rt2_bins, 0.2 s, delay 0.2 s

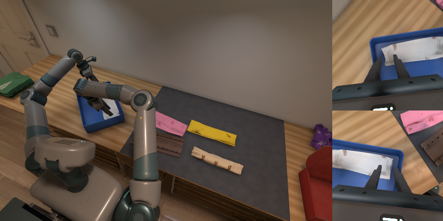R 500 238 996, 32 -14 -94, -61 -78 -10, 41. L 667 440 993, 17 -28 -94, -67 -73 10, 40. Base. Camera -41 -351 1820, 63 25 -74, 40 -92 3

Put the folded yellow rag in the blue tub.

0 128 128 130 128 128 128 174 127 128 130 128 128 128 176 128 128 128
